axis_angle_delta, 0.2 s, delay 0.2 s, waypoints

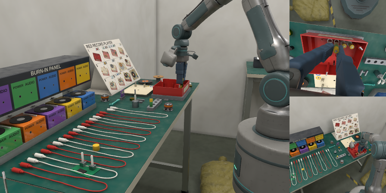R 445 -301 76, 0 3 -100, 24 97 3, 13. Base. Camera 272 995 382, 26 -92 -29, -96 -27 -1

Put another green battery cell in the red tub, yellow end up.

position: 0.0 0.0 -0.4; rotation: -0.26 -0.79 -0.55 0.1; gripper: 0.0
